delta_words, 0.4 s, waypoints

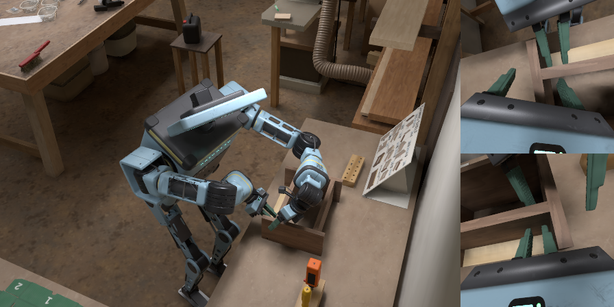R 101 1440 1169, 66 70 -27, -39 1 -92, 20. L 119 1414 1117, -51 86 5, 67 36 65, 84. Base. Camera 2312, -3 68 73, 100 5 0

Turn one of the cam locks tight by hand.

R right 2 down 1 near 1 tipaway 0 L left 2 away 1 B500500500
